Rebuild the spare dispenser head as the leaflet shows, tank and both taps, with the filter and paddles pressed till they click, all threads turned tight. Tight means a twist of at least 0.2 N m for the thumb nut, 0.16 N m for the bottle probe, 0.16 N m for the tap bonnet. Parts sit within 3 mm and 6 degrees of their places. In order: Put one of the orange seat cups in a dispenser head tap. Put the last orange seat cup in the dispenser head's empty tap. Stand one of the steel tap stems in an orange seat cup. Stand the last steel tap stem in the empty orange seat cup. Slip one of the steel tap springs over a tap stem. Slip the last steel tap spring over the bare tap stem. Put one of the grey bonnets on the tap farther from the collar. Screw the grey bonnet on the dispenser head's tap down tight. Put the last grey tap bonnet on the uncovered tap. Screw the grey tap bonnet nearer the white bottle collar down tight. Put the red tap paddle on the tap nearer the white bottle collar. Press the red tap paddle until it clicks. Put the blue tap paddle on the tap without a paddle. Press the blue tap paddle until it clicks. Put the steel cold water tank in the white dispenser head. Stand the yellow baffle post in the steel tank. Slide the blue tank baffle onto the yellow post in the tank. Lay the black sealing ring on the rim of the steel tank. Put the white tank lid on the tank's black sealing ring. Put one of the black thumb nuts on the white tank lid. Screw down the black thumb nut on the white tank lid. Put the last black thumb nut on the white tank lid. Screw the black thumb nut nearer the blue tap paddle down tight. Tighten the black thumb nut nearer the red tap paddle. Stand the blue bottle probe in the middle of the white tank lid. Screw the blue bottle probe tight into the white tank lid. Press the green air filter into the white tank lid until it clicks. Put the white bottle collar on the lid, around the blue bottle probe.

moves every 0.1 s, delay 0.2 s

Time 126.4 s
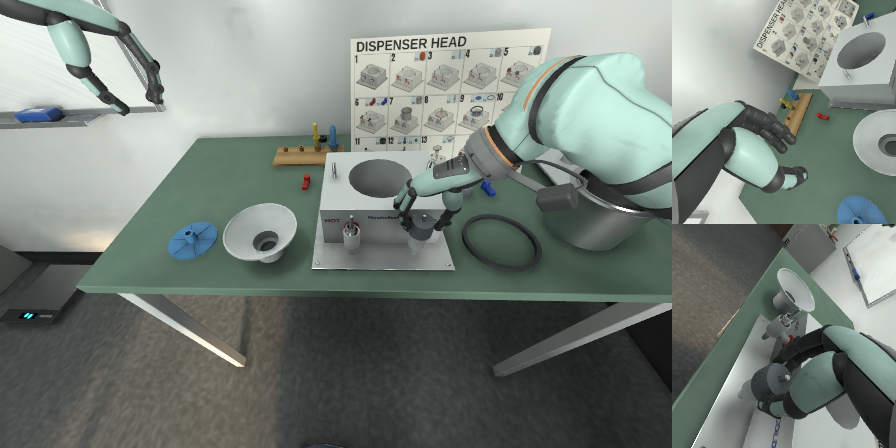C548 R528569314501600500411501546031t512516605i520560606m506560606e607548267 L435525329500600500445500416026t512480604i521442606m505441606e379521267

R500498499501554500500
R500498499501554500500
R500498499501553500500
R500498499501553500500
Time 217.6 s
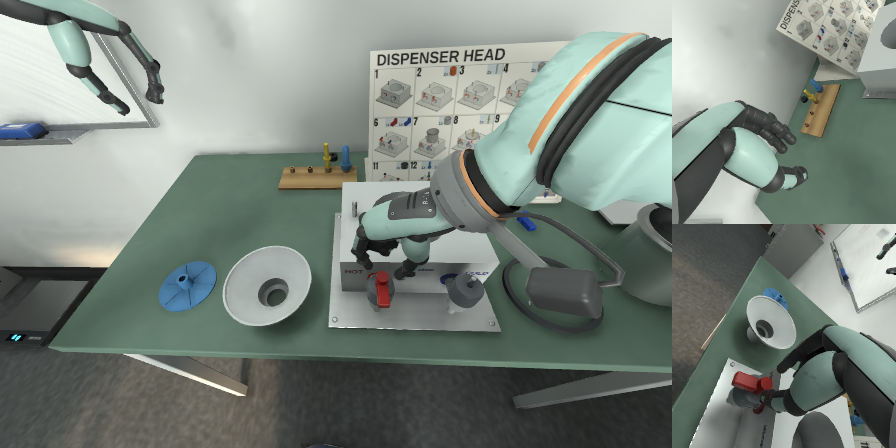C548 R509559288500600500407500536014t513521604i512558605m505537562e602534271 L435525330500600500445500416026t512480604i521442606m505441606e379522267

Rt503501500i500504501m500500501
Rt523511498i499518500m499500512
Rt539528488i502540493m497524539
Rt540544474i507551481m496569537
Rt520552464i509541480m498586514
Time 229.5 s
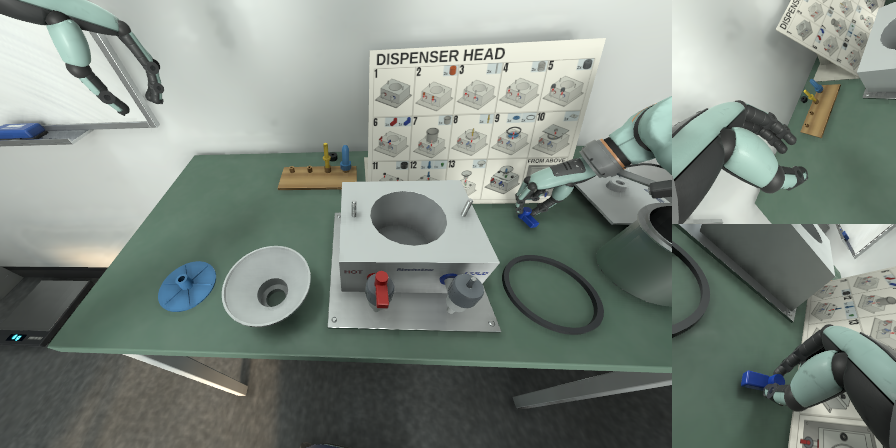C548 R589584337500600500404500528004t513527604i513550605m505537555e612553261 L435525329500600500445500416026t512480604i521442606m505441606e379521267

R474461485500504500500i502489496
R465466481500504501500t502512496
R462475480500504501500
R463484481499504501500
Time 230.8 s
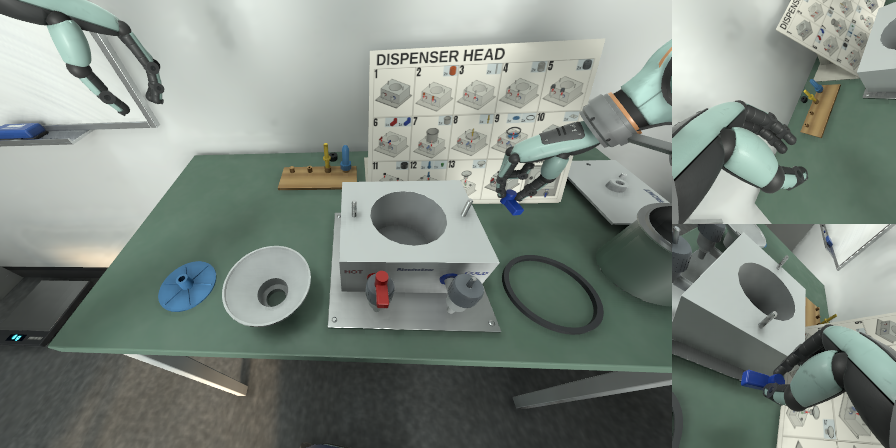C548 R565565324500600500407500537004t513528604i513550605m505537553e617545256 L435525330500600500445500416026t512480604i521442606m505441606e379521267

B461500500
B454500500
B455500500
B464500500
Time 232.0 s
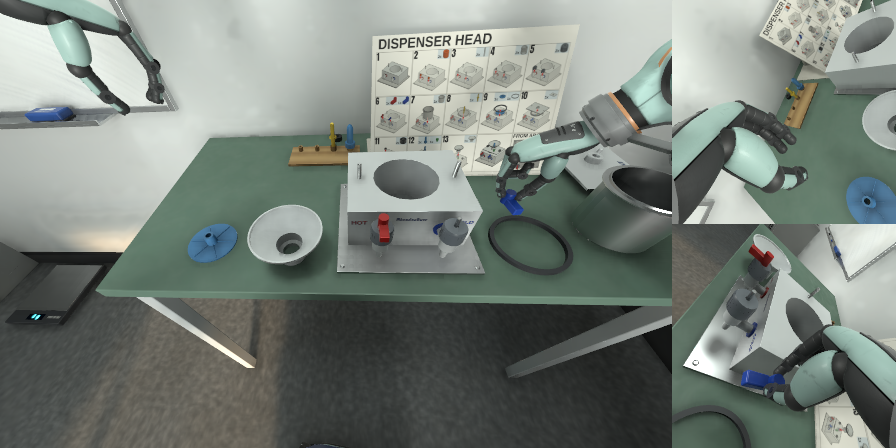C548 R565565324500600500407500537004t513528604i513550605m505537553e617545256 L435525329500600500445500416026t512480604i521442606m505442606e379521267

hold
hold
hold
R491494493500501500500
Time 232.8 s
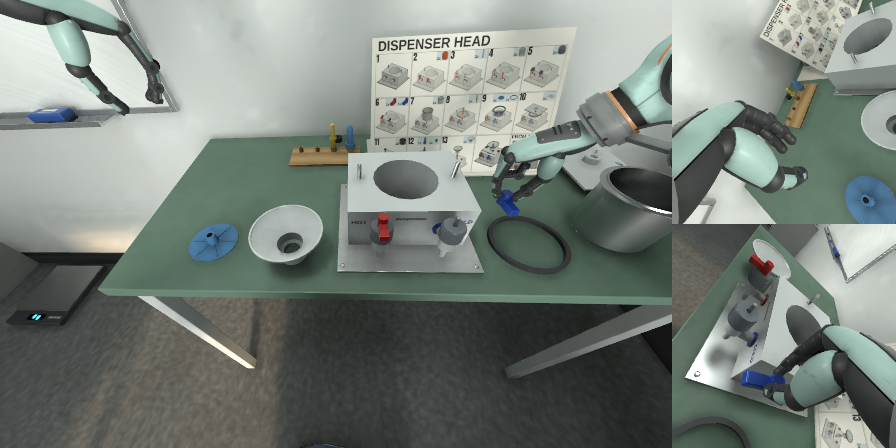C548 R559563322500600500408500539004t513528604i513550605m505537553e616543256 L435525330500600500445500416026t512480604i521442606m505442606e379521267

R463487480500504501500
R472495485500504501500
R483503490500503500500
R493503495500502501500
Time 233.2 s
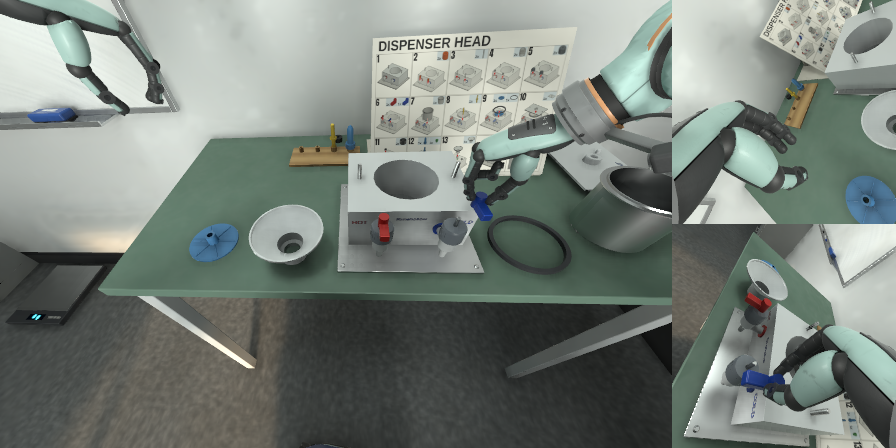C548 R543557314501600500411501545004t513528604i513550605m505537553e614539259 L435525330500600500445500416026t512480604i521442606m505441606e379522267

R499500498
hold
hold
hold
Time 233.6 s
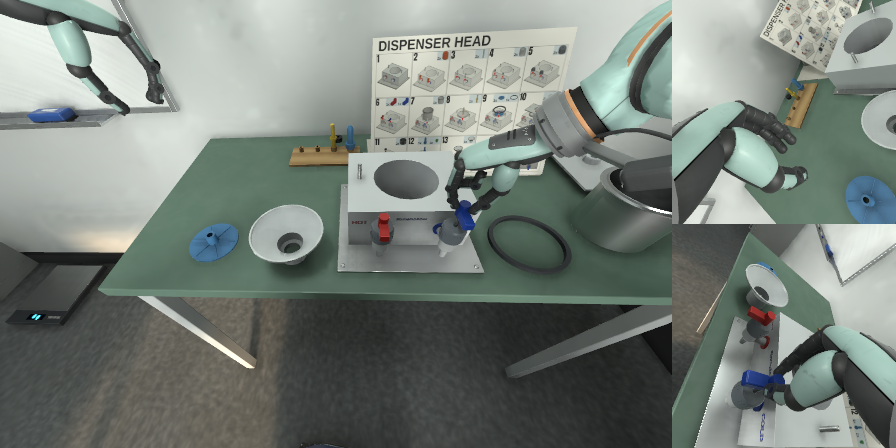C548 R540558312500600500412500548004t513528604i513550605m505537553e614539259 L435525330500600500445500416026t512480604i521442606m505441606e379521267

hold
hold
R501499498
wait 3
R499500500498499499500
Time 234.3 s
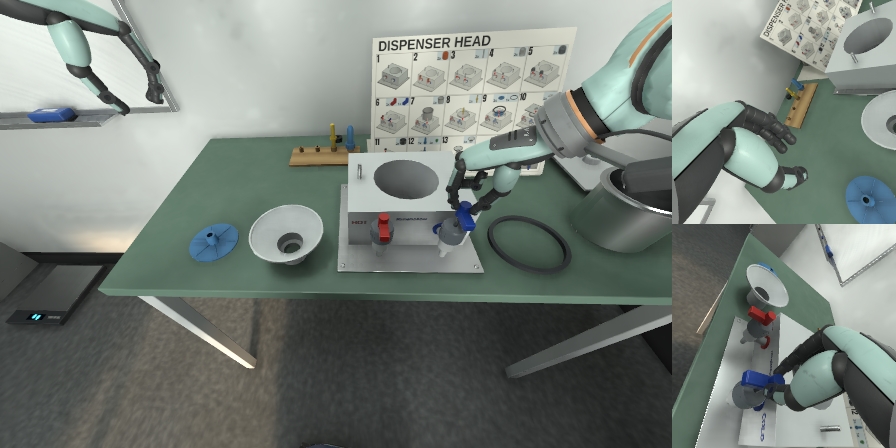C548 R540558312500600500412500548004t513528604i513550605m505537553e614539259 L435525330500600500445500416026t512480604i521442606m505441606e379521267

R499501500496498499500
R499501499497498499500
R500502499
R501502499
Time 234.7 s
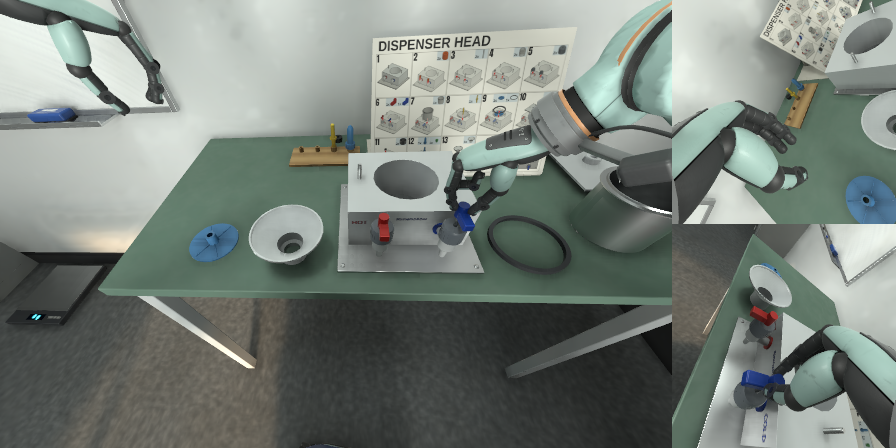C548 R540559312501600496411503545004t513528604i513550605m505537553e613539260 L435525330500600500445500416026t512480604i521442606m505441606e379521267

R501502498
R500504498
R500505499
R500505499
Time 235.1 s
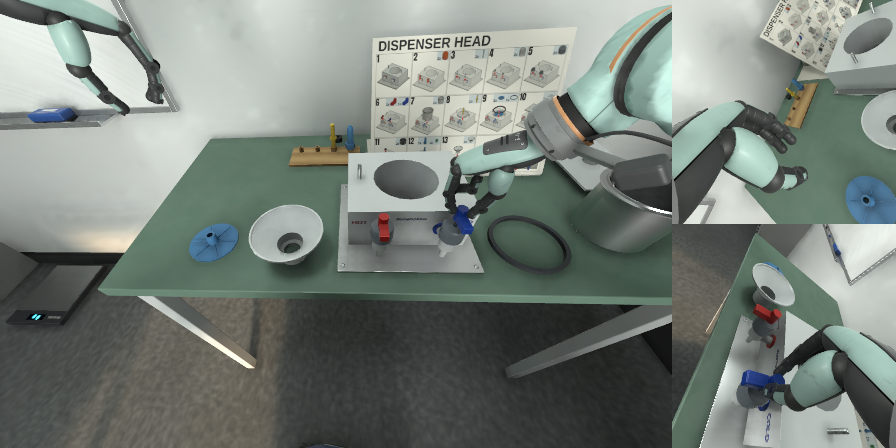C548 R540561312501600496411503545004t513528604i513550605m505537553e613540260 L435525330500600500445500416026t512480604i521442606m505441606e379521267

R501505499
R501503499
hold
hold
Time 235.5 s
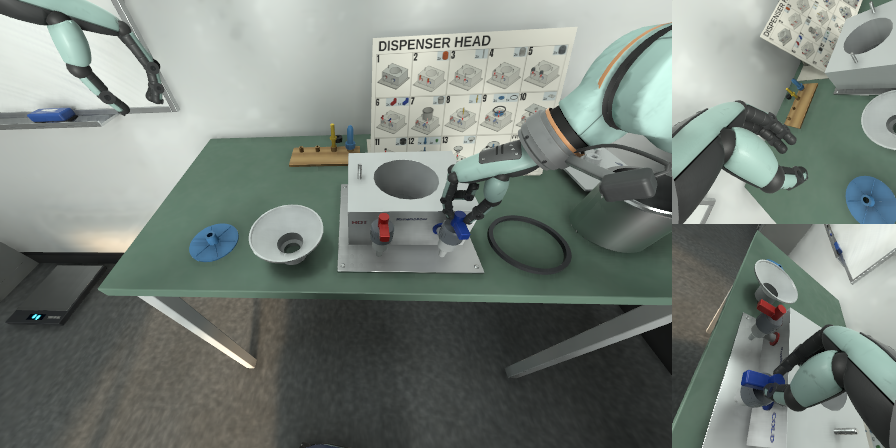C548 R540564312501600496411503545004t513528604i513550605m505537553e614542260 L435525330500600500445500416026t512480604i521442606m505441606e379521267

hold
R500499499t501509497i501492497
Rt500503499i500497499
Rt500499500i500501500
Rt500499500i500501500
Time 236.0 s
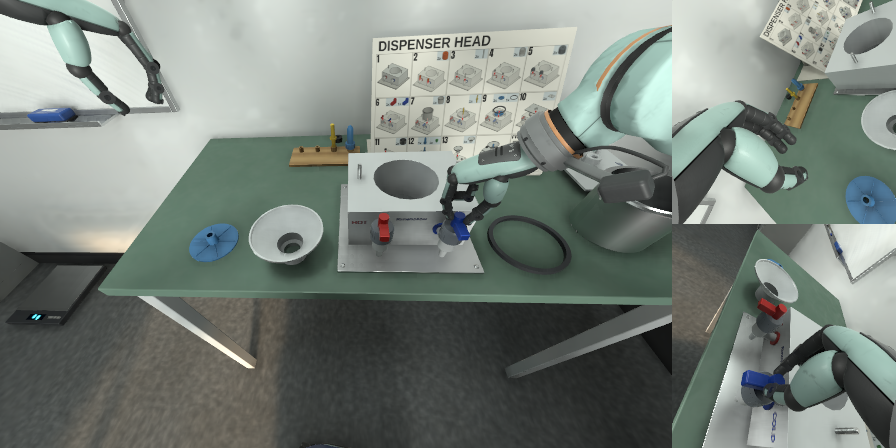C548 R540564312501600496411503545004t513527604i513551605m505537553e614542260 L435525330500600500445500416026t512480604i521442606m505441606e379521267

Rt500498500i500502500
Rt500498500i500502500
Rt500495500i500505500m500500501
Ri500505500m500499504
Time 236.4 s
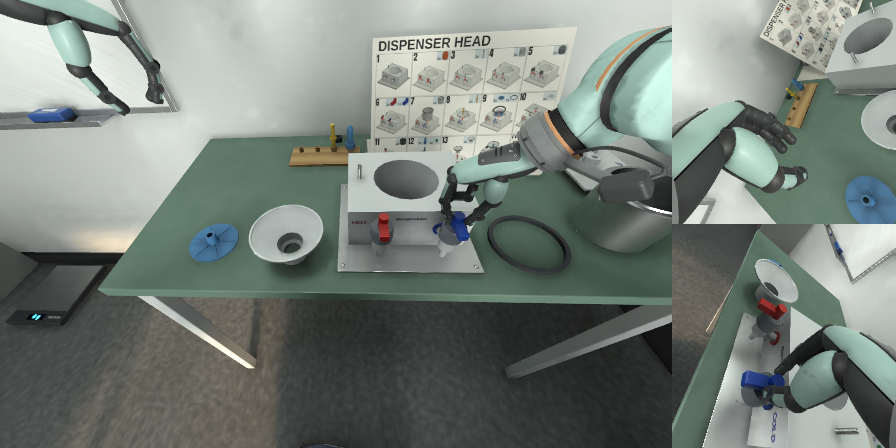C548 R540564312501600496411503545008t513525604i513553605m505537553e614542260 L435525330500600500445500416026t512480604i521442606m505441606e379521267

Rt500497500
Rm500500505
Rm500500505
R500494499m500500505
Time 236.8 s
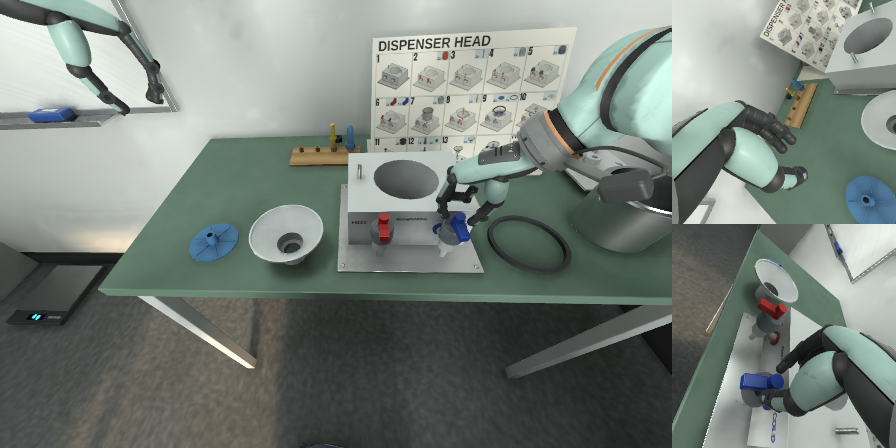C548 R540564312501600496411503545014t513521604i513558605m505536557e614542260 L435525330500600500445500416026t512480604i521442606m505441606e379521267

R500489499m500500502
R501487499502500501500m500500502
R502488499504500501500
R501492498
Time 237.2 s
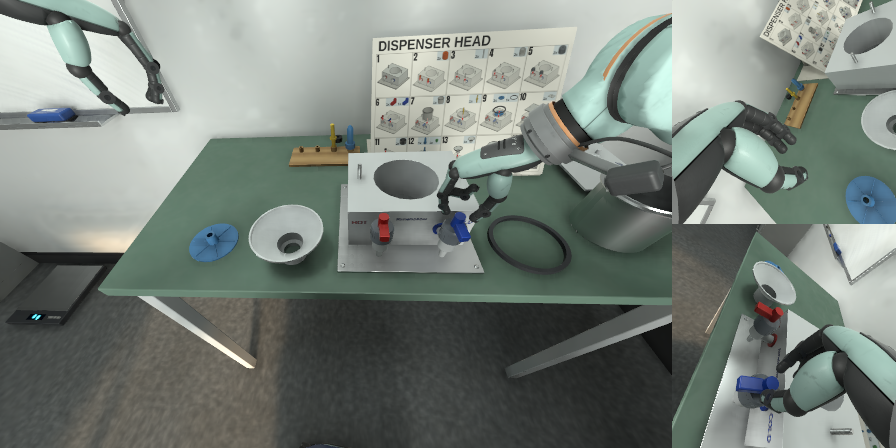C548 R540561312501600497411502545014t513521604i513558605m506536561e614540260 L435525330500600500445500416026t512480604i521442606m505441606e379521267

hold
hold
hold
Rt503501500i500503500m500500501
R501498499501500500500t524513498i500518499m499501512
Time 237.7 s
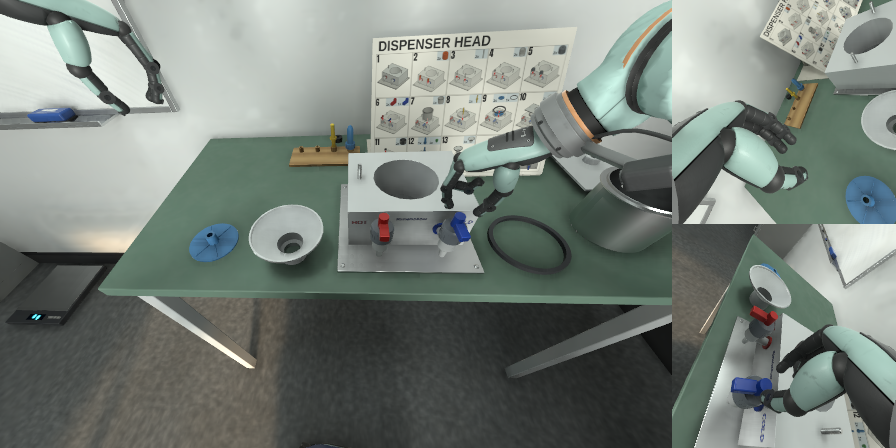C548 R540559312501600499411501545014t513521604i513558605m506536563e614539259 L435525330500600500445500416026t512480604i521442606m505441606e379521267

Rt540529488i501539493m497525538
R500499499t540544474i506550484m497569537
Rt519551463i509543480m499586513
Rt496544466i508525483m501567490
Rt490526479i505511490
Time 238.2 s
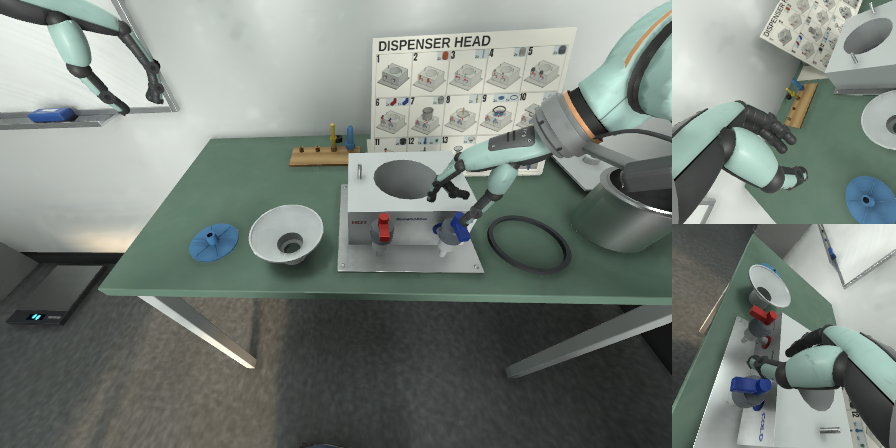C548 R540559312501600500411500545024t557552590i516602597m502576606e614540259 L435525330500600500445500416026t512480604i521442606m505441606e379521267

Rt495509492i501501499m501508494
Rt497495505i495482514m499485509
Rt494482511i491454524m499444513
Rt484470511i494433519m501419486
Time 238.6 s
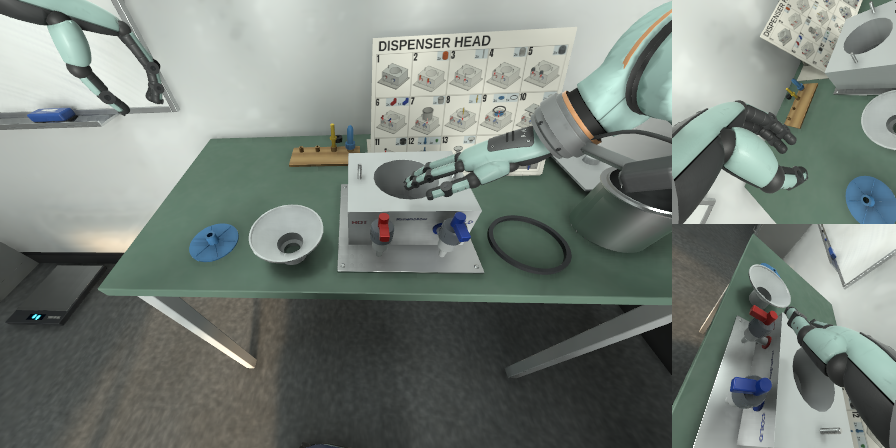C548 R540559312501600500411500545023t551585563i522617585m504624591e614540259 L435525330500600500445500416026t512480604i521442606m505441606e379521267

Rt474462502i498440507m502432464
Rt475467496i500462498m503466462
Rt482479494
Rt492491496i500498499m500497493
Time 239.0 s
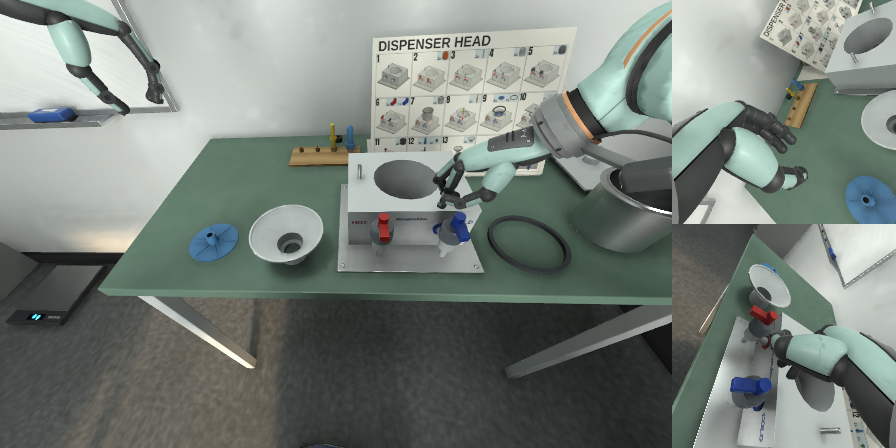C548 R540559312501600500411500545000t532553573i514550607m505540577e614540259 L435525330500600500445500416026t512480604i521442606m505441606e379521267

Rt496498497i500499500m500500496
R500499499t498498498i500498499m500500497
R500500500t498498499i500497499
R501501501
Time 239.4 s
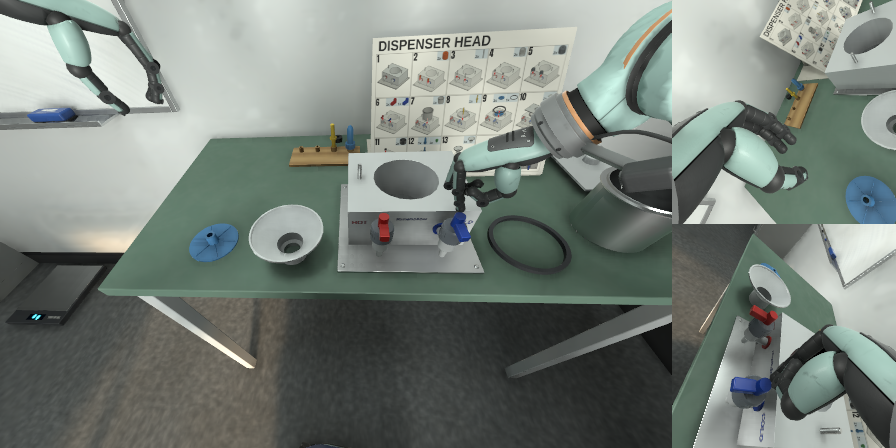C548 R540559312501600500411500545000t519539568i514543605m505536564e614540259 L435525330500600500445500416026t512480604i521442606m505442606e379521267

R501502500
R500501499
R500500499
hold
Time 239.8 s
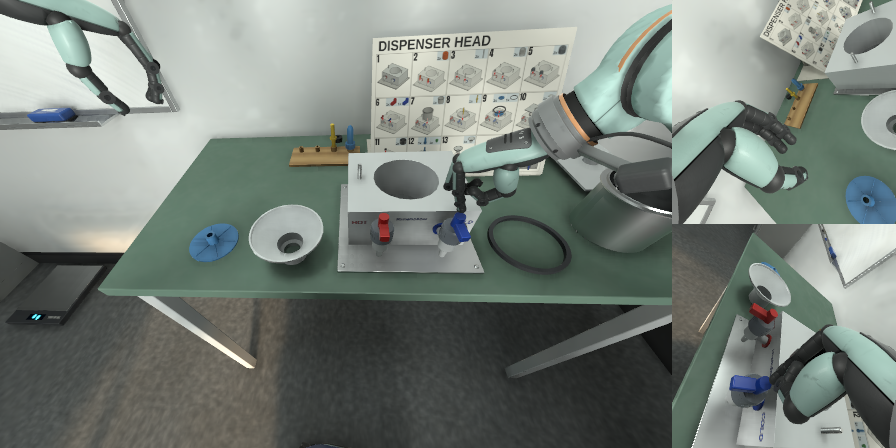C548 R540560313501600500411500545000t518537568i514540604m505536563e614540259 L435525330500600500445500416026t512480604i521442606m505442606e379521267

hold
hold
R511499487
R520500477
R516504482
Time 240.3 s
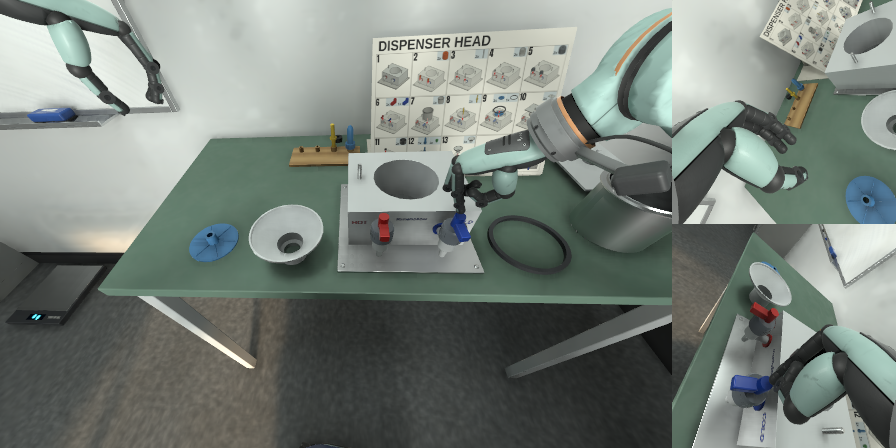C548 R541560312501600500411500545000t518537568i514540604m505536563e616540257 L435525330500600500445500416026t512480604i521442606m505442606e379521267

R506510493
R500512499
R498510499
R497505498
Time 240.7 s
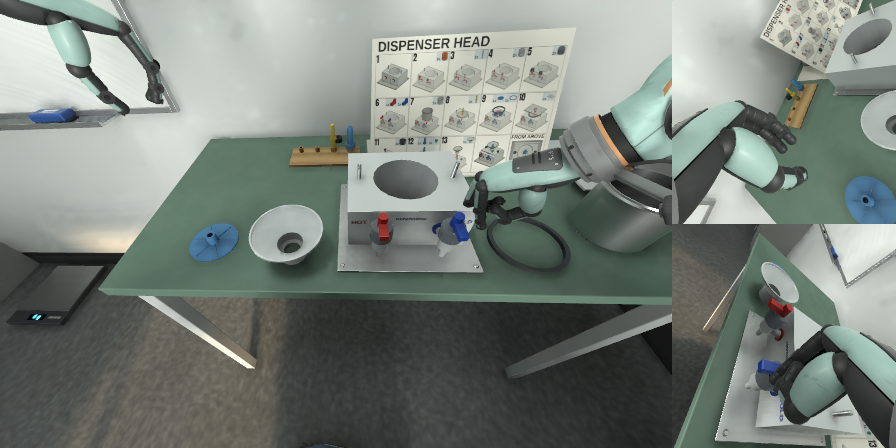C548 R546564307500600501411500546000t518537568i514540604m505536563e619542252 L435525330500600500445500416026t512480604i521442606m505441606e379522268

R496500496
R496498496
hold
R499499499
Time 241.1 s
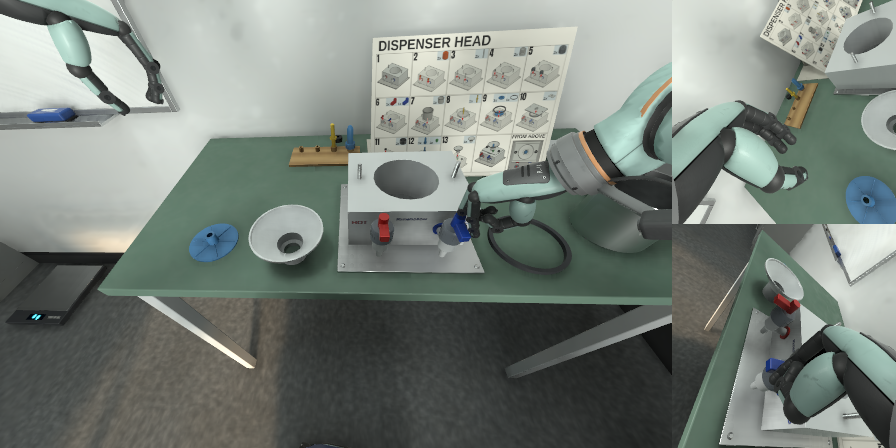C548 R544566306501600500411500546000t518537568i514540604m505536563e619542252 L435525330500600500445500416026t512480604i521442606m505441606e379521267

R500498499
R501495498
R502492499
R500487502
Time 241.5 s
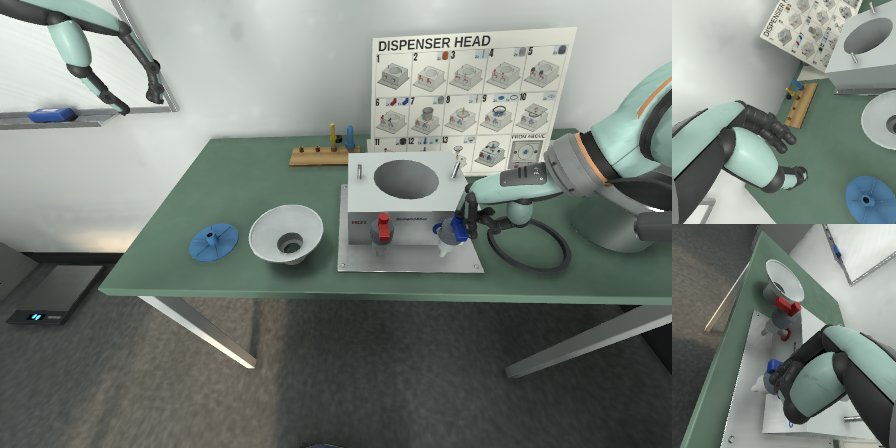C548 R544566306501600500411500545000t518537568i515540604m505536563e619542252 L435525330500600500445500416026t512480604i521442606m505441606e379521267

R496484506
R491489513
R489495518
R493498512500500500500
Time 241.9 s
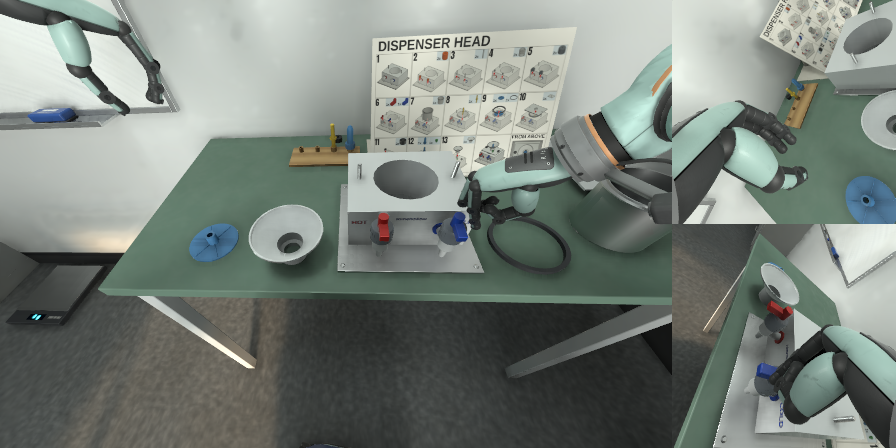C548 R543561308501600500411500545000t518537568i514540604m505536563e616540256 L435525330500600500445500416026t512480604i521442606m505441606e379522267

hold
R500498498
hold
hold
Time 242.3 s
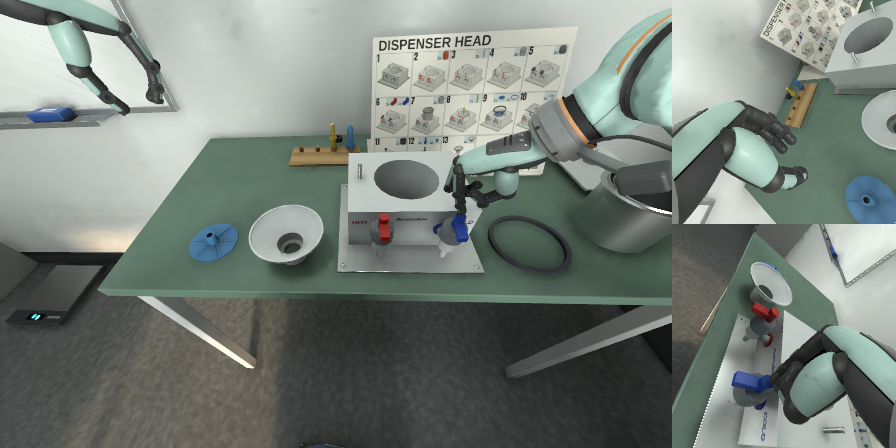C548 R540560312501600500411501545000t518537568i514540604m505536563e614540259 L435525330500600500445500416026t512480604i521442606m505442606e379521267

hold
R500500499
R500501499
R501501499
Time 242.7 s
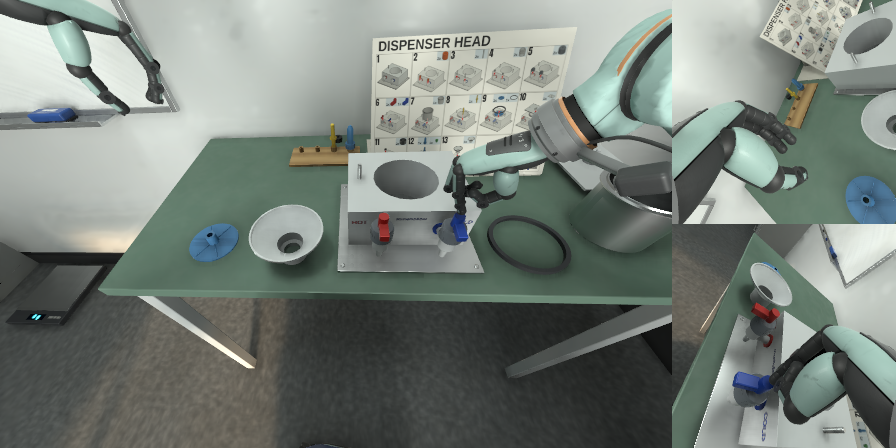C548 R540560312501600500411501545000t518537568i515540604m505536563e614540259 L435525330500600500445500416026t512480604i521442606m505441606e379521267

R501502499
R500502499i500502501
R500503499
R501504499i500502501
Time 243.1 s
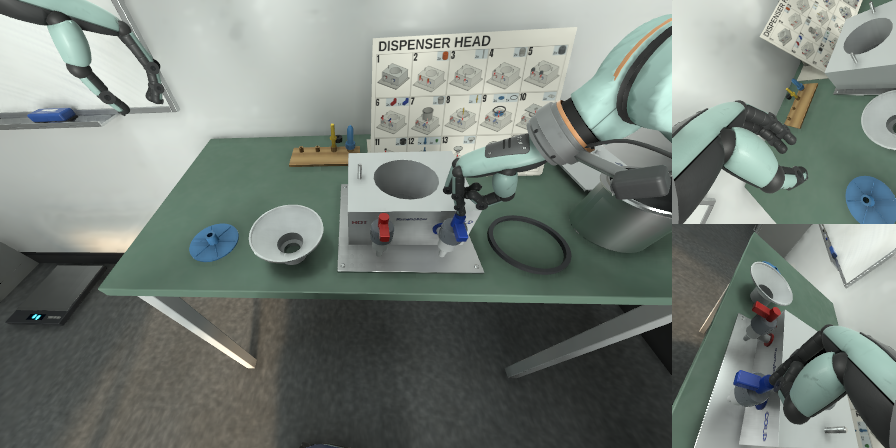C548 R540561313500600500411500545000t518537568i515539604m505536563e614541259 L435525330500600500445500416026t512480604i521442606m505441606e379522267

R501505499i500501500
R501506499
Ri499503501
Ri499502501
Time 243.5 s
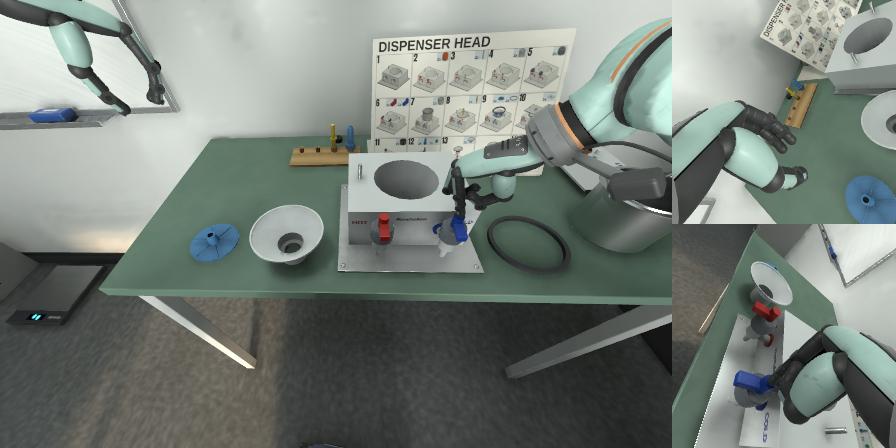C548 R540562313500600500411500545000t518537568i515538604m505536563e614542259 L435525330500600500445500416026t512480604i521442606m505441606e379522268

hold
Ri499503501
R501504497i499505502 L501498499
R501499498
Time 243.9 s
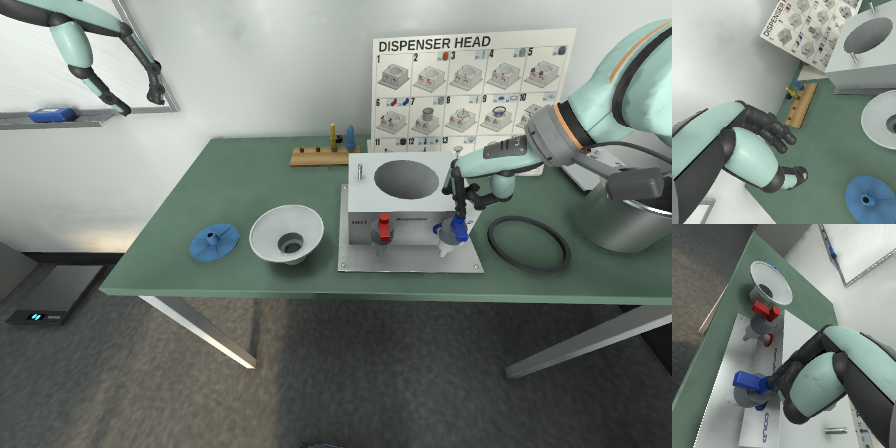C548 R540562313500600500411500546000t518537568i515537604m505536563e614541259 L435525330500600500445500416026t512480604i521442606m505441606e379522267

R501491498
R500483498i499505501
R500477498i500501500
R500479498i500499500
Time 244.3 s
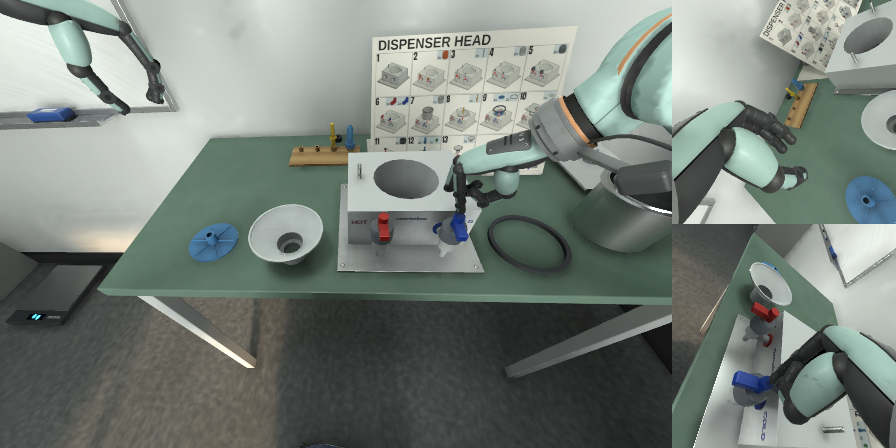C548 R540558312500600500411500545000t518537568i514542605m505536563e614539259 L435525330500600500445500416026t512480604i521442606m505441606e379521267

R500485498i501496499
R501492499i500497499
Ri500499500
hold
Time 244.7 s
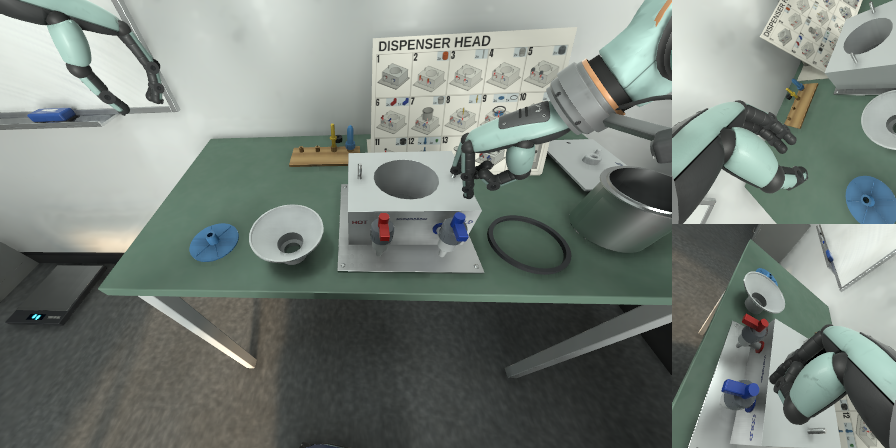C548 R540552312501600500411501545000t518537568i515539604m505536563e613536260 L435525330500600500445500416026t512480604i521442606m505442606e379522267

R500499499
hold
Rt500500507i499507502m500500503
Rt498493525i500523504m499503518
Rt496473536i502537502m499521536
Rt496457529i503538498m500541537
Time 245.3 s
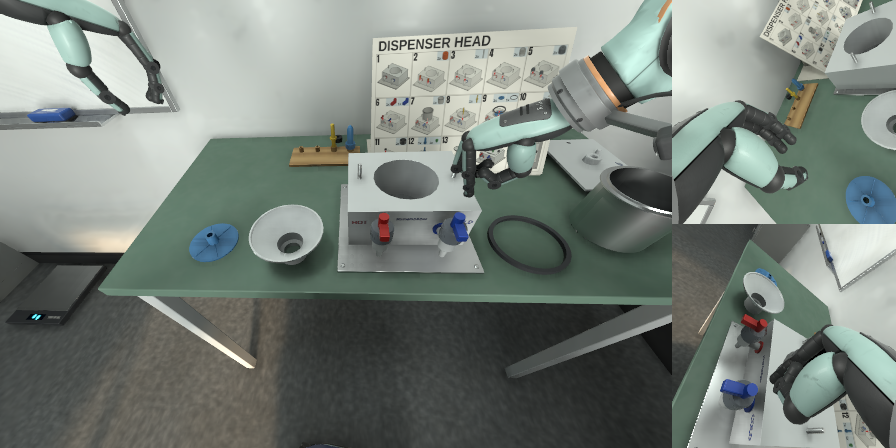C548 R540552312501600500411501545000t517537576i514548607m505536568e613536260 L435525330500600500445500416026t512480604i521442606m505442606e379521267

Rt497461514i505528496m501549524
Rt499474500i502517496m501532508
Rt499488498i504510498m501519501
hold
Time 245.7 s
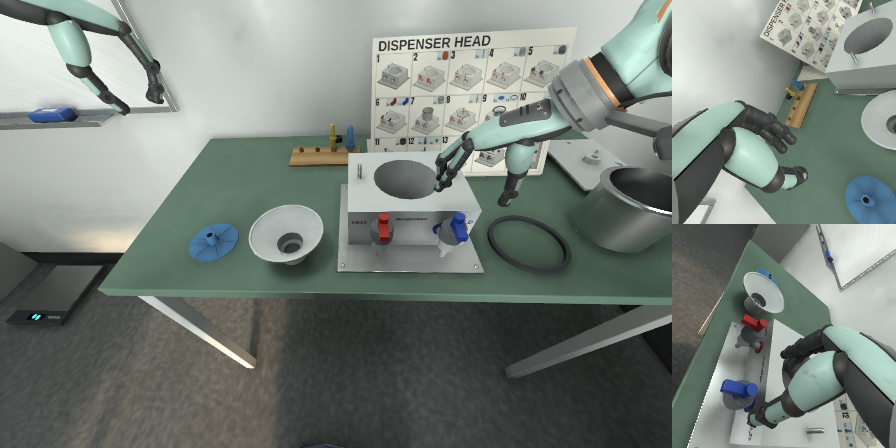C548 R540552312501600500411501545079t513493604i518585606m505584605e613536260 L435525330500600500445500416026t512480604i521442606m505441606e379521267

hold
hold
R510498499500502501500t500505501i500491501m500494500
R520498499501505502500t500511501i500486501m500489499
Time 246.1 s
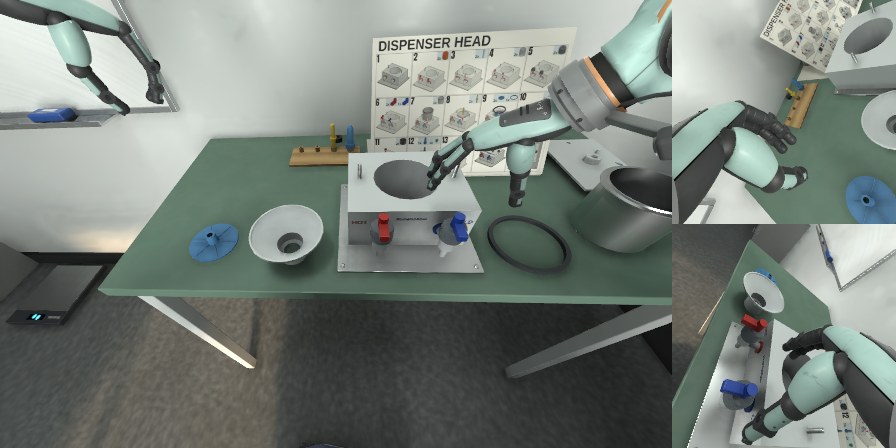C548 R540552312501600500411501545081t512489603i520589604m505589606e613536260 L435525330500600500445500416026t512480604i521442606m505441606e379521267

R525498499502510503500t500516501i500485501m500489500
R526499499503515504500t500513500i500487500m500488500
R526499499504517505500t500512500i500495500m500488500
R526498499504517505500t500506500i500495500m500489500
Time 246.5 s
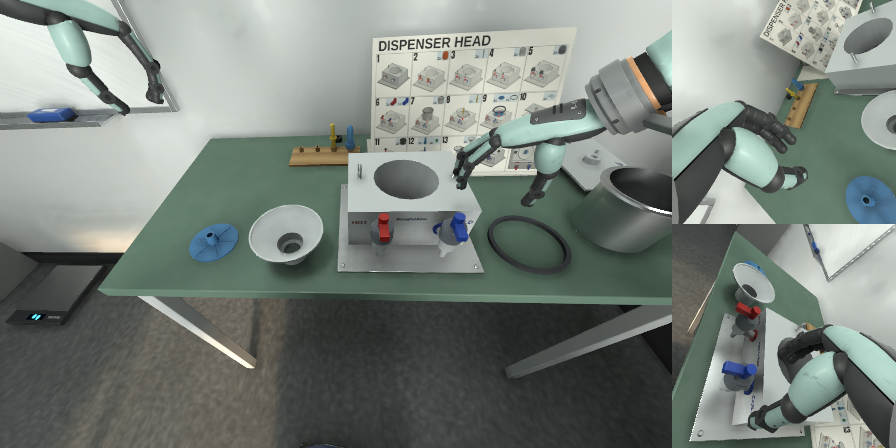C548 R550552313496600503419495558059t512504604i520573605m505577605e619536251 L435525330500600500445500416026t512480604i521442606m505441606e379521267

R527498498504518504500t500506500i500496500m500495500
R527499498504518504500t500502500i500498500m500500499
R527499499505517503500t501507500i499497500m500499500
R528498499505517503500t501500500i500499500m500499500
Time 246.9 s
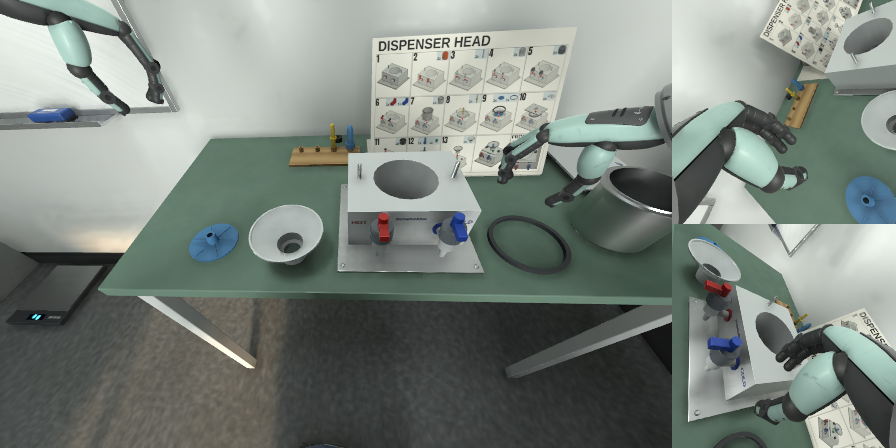C548 R562552313491599511438485577044t512511604i520567605m505568605e626534237 L435525330500600500445500416026t512480604i521442606m505441606e379522267

R528498499505517503500t500504500i500497500m500496500
R528499498506517503500t500498500i501500500m500499500
R527500498506518502500i500501500
R527500498506518502500i500501500
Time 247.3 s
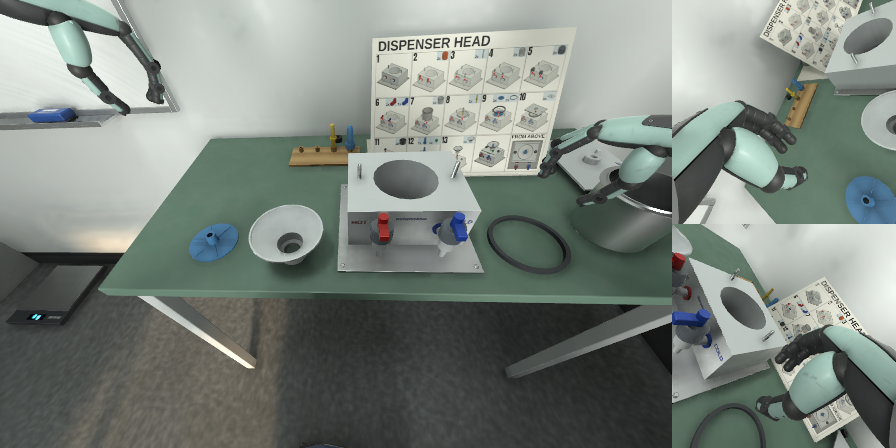C548 R574552313490597522461476589039t513514604i520566605m505566605e628529223 L435525330500600500445500416026t512480604i521442606m505441606e379522267

R527500499506517501500
R527500499506517500500
R526501499506518501500
R524501498506518500500
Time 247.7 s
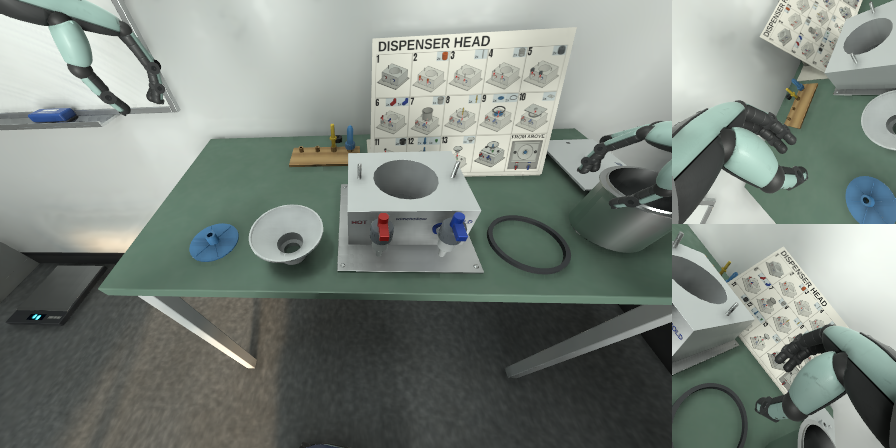C548 R586552314496594533487467593042t513512604i520567605m505567605e627523212 L435525330500600500445500416026t512480604i521442606m505442606e379522267

R524502498506517499500
R522503499506517499500
R521503499506518499500
R520504499506518498500
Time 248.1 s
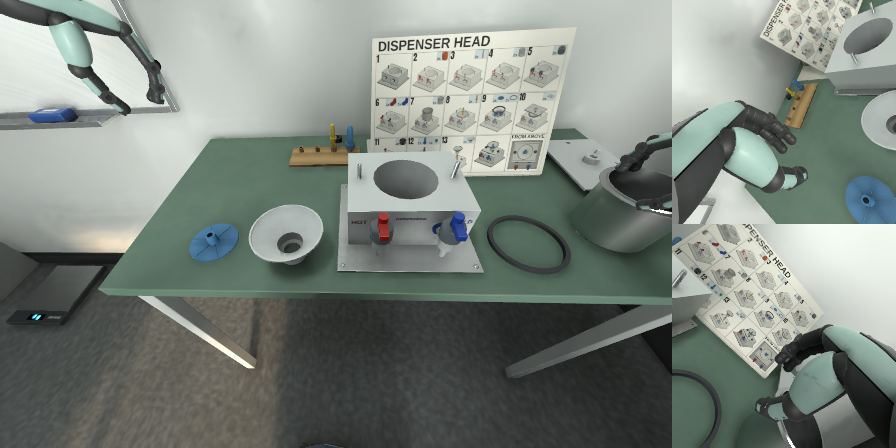C548 R597554314505591541511459590042t513512604i520567605m505567605e626519208 L435525330500600500445500416026t512480604i521442606m505441606e379522268

R518505499506518498500
R516505499506518498500
R514506499506518497500
R512508499506518497500
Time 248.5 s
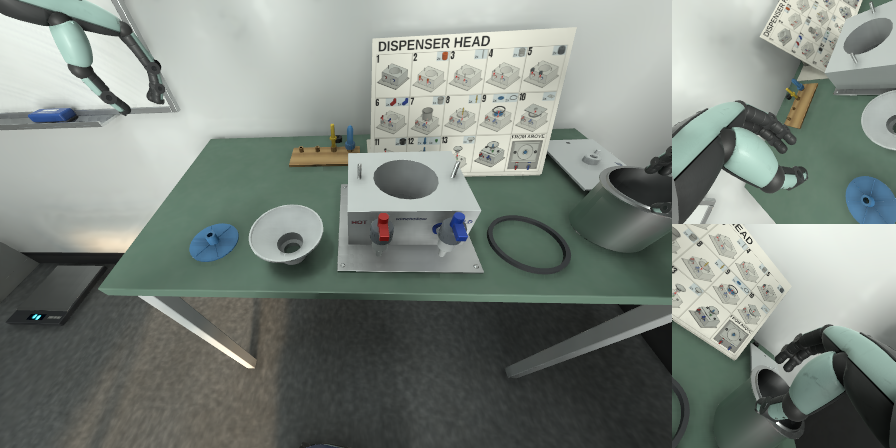C548 R606556314519587546534450580042t513512604i520567605m505567605e627521210 L435525330500600500445500416026t512480604i521442606m505441606e379522268

R509509499505518497500
R507510499504517496500
R505512499504515496500
R503512499503512497500
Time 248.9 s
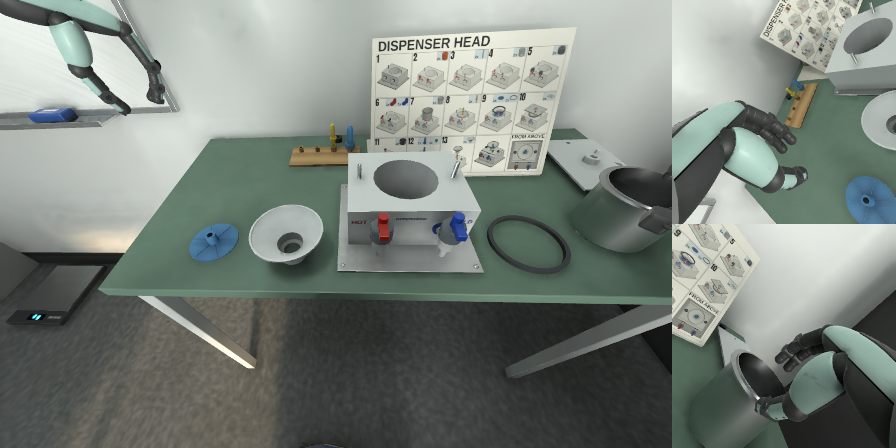C548 R611560314535581546550442564042t513512604i520567605m505567605e629531219 L435525330500600500445500416026t512480604i521442606m505441606e379522267

R501507499501507498500
hold
hold
hold
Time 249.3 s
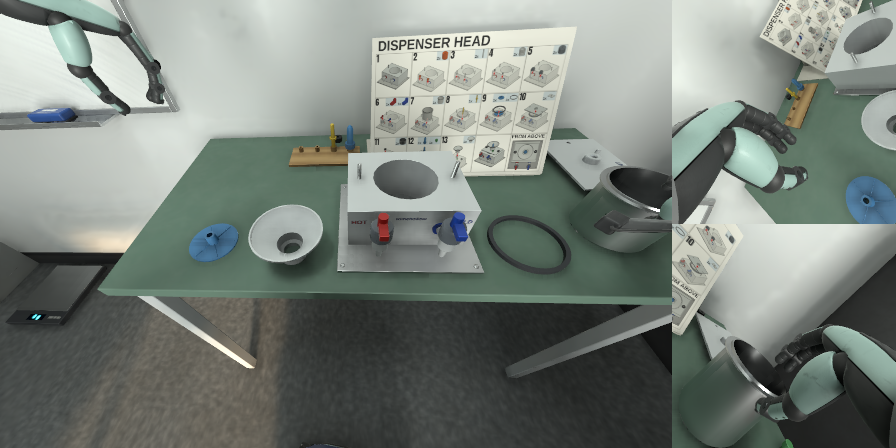C548 R612563314543579544556439556042t513512604i520567605m505567605e630538224 L435525330500600500445500416026t512480604i521442606m505441606e379522267

R506510505e499504505
R511520510500500499500
R511520509
R508515507
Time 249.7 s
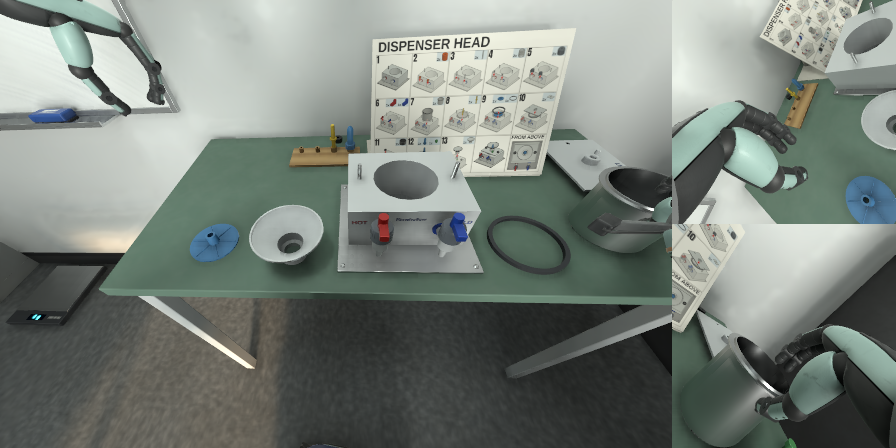C548 R615569317543579544555439556042t513512604i520567605m505567605e630540226 L435525330500600500445500416026t512480604i521442606m505441606e379522268

R504507504
hold
hold
Rt500503500i500497500m500498500
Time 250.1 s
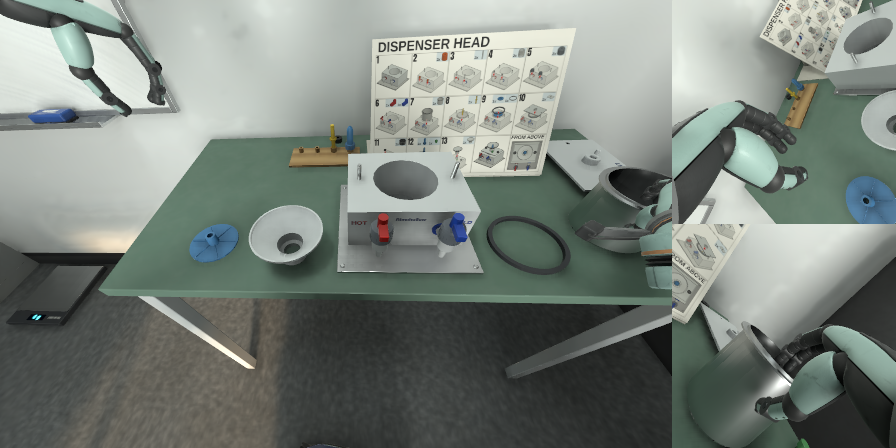C548 R617573319544579544555438556042t513512604i520567605m505567605e630542227 L435525330500600500445500416026t512480604i521442606m505442606e379522267

Rt500505500i500495500m500495500
R500499499i500495500
Rt500505500i500495500m500495500
Rt500504500i500495500m500495500
Rt500504500i500495500
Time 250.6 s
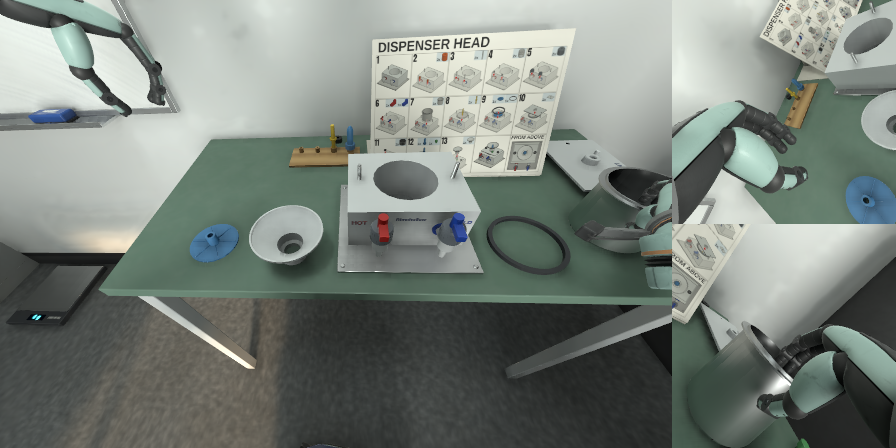C548 R617573319544579544555438556032t513516605i520561605m505562605e630542226 L435525330500600500445500416026t512480604i521442606m505442606e379522267

Rt500504500i500495500m500495500
Rt500504500i500495500m500496500
Rt500504500i500495500m500495500
Rt499505500i500495500m500495500
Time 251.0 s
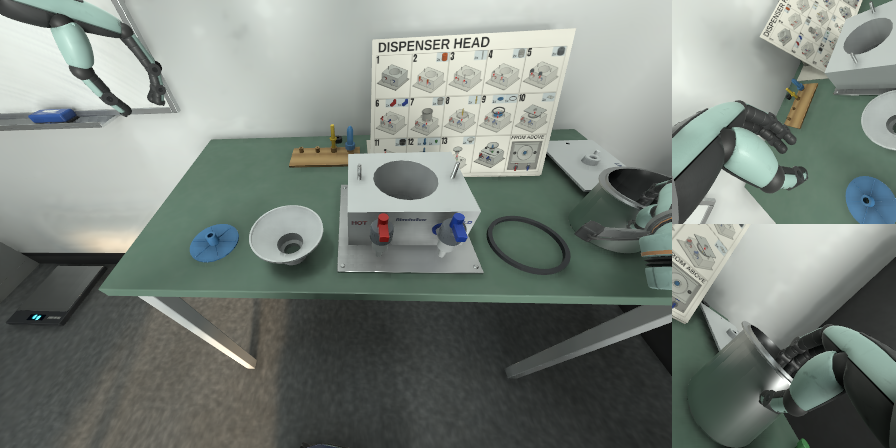C548 R617573319544579544555438556022t513521605i520555605m505556605e630542226 L435525330500600500445500416026t512480604i521442606m505441606e379522267

Ri500495500m500495500
Rt500505500i500494500m500495500
Rt500505500i500494500m500495500
Rt500505500i500494500m500495500
